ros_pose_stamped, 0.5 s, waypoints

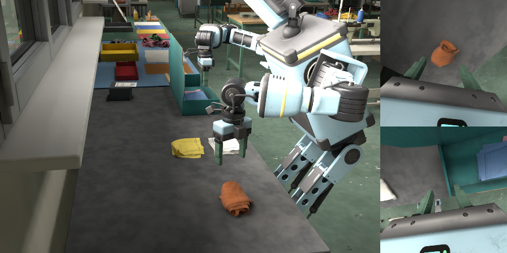R 404 -278 172, 0 4 -100, -1 -100 -4, 50. L 483 464 161, 0 1 -100, -92 -40 0, 80. Base. Camera 801 1470 710, -17 -90 -40, -98 18 2
right_pose: {position: {x: 0.4041, y: -0.2783, z: 0.1718}, orientation: {x: -1.000, y: 0.003, z: 0.000, w: 0.020}}
right_gripper: {position: 0.0503}
left_pose: {position: {x: 0.4827, y: 0.4635, z: 0.1607}, orientation: {x: -0.837, y: 0.548, z: 0.004, w: 0.003}}
left_gripper: {position: 0.0797}
base: {forward: 0.0000, left: 0.0000, turn_left: 0.000}

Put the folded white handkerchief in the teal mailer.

right_pose: {position: {x: 0.3992, y: -0.0901, z: 0.1404}, orientation: {x: -1.000, y: 0.003, z: 0.001, w: 0.006}}
left_pose: {position: {x: 0.4827, y: 0.4634, z: 0.1607}, orientation: {x: -0.837, y: 0.548, z: 0.003, w: 0.003}}
base: {forward: 0.0000, left: 0.0002, turn_left: 0.000}
